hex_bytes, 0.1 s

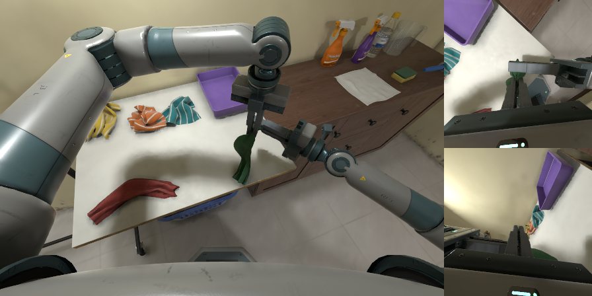R 101 459 407, -83 0 56, 0 100 0, 4. L 89 453 363, 0 100 0, 93 0 -38, 6. Base. Head 0 56. Camera 1443, 0 83 56, 100 0 0

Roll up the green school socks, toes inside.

800800800800800800FEF7F68057B4800800800A3A800800800800800
